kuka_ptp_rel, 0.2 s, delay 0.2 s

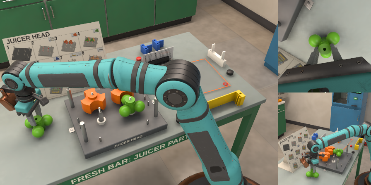R joints -49 21 81 0 78 -2, 590 604 64, 0 0 -100, -77 63 -1, 39. Base. Camera -253 559 884, 66 -32 -68, -45 -89 -1

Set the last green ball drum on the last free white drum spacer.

PTP_REL {A1 0.27, A2 -1.23, A3 0.08, A4 0.06, A5 1.21, A6 1.81}
GRIP(24.1)
